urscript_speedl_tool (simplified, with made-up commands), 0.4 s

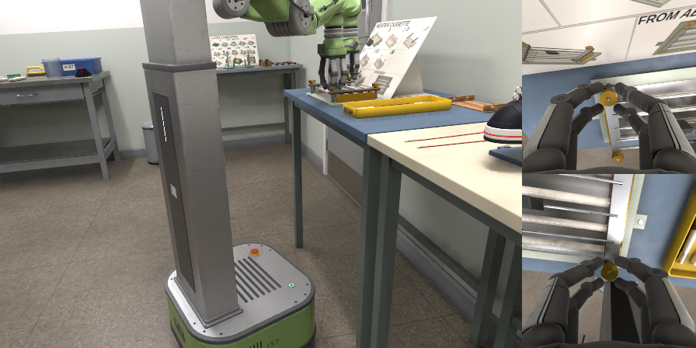R 232 165 1263, 0 100 0, 32 0 -95, 15, tips 18 -15 146, 18 16 147, -18 16 146, -18 -16 146. L 345 166 1515, 1 100 0, 2 0 -100, 15, tips 18 15 147, 18 -16 147, -18 -16 146, -18 15 147. Base. Camera 1055, -2 35 94, 100 6 0

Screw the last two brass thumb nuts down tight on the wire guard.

right: speedl(in_tool([0.002, 0.000, 0.006, 0.00, -0.01, -2.13]), a=5)
right: rq_move(255)
right: set_thumb([0.000, 0.017, 0.000])
right: set_index([0.000, -0.014, 0.000])
right: set_middle([0.000, -0.016, 0.000])
right: set_ring([0.000, 0.016, 0.000])
left: speedl(in_tool([0.000, -0.001, 0.002, -0.01, 0.01, -2.15]), a=5)
left: rq_move(255)
left: set_thumb([0.000, -0.013, 0.000])
left: set_index([0.000, 0.016, 0.000])
left: set_middle([0.000, 0.016, 0.000])
left: set_ring([0.000, -0.014, 0.000])
set_base([0.000, 0.000, 0.000])
